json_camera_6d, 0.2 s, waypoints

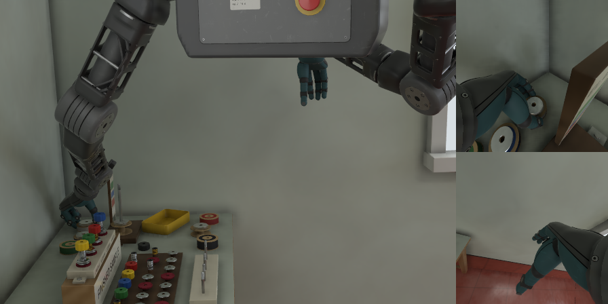R 208 -138 1640, 3 98 22, 33 -21 92, 96, tips 15 -12 123, 21 106 124, 4 106 125, -13 107 122. L -398 198 1785, 18 81 55, 93 3 -36, 49, tips 15 -12 124, 23 -75 126, 6 -76 125, -10 -42 56. Base. Camera 591, -3 -98 -21
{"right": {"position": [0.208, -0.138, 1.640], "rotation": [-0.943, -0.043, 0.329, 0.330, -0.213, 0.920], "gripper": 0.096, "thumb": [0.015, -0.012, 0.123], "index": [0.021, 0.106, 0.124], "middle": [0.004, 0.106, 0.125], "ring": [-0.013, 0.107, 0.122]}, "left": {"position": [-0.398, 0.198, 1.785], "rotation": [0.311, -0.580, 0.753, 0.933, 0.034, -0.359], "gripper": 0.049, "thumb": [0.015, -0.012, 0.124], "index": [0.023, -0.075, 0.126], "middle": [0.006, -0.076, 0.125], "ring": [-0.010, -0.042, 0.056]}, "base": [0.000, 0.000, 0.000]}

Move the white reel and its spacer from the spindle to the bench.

{"right": {"position": [0.207, -0.138, 1.640], "rotation": [-0.944, -0.044, 0.328, 0.330, -0.213, 0.920], "gripper": 0.096, "thumb": [0.015, -0.012, 0.123], "index": [0.021, 0.106, 0.124], "middle": [0.004, 0.106, 0.125], "ring": [-0.013, 0.107, 0.122]}, "left": {"position": [-0.399, 0.207, 1.787], "rotation": [0.310, -0.576, 0.756, 0.933, 0.032, -0.358], "gripper": 0.034, "thumb": [0.015, -0.015, 0.124], "index": [0.023, -0.073, 0.126], "middle": [0.006, -0.075, 0.125], "ring": [-0.010, -0.043, 0.056]}, "base": [0.000, 0.000, 0.000]}
